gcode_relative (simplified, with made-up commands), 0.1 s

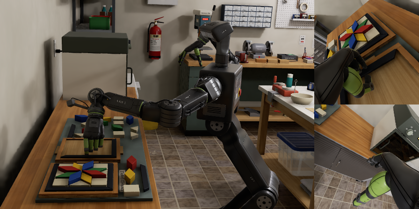R 249 -320 261, -1 0 -100, 97 26 -1, 96, tips 15 -12 123, 21 106 124, 4 106 125, -13 107 122, -28 104 102. L 399 652 36, 8 2 -100, 39 -92 1, 9, tips 18 -30 106, 18 -64 108, 6 -44 73, -10 -41 64, -22 -41 58. Base. Camera -286 1931 615, 30 -92 -25, -95 -32 4

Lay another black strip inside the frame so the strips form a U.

T2 G91 G1 X13.2 Y-14.3 Z1.6 A0.0 B0.0 C-3.7 S8.9
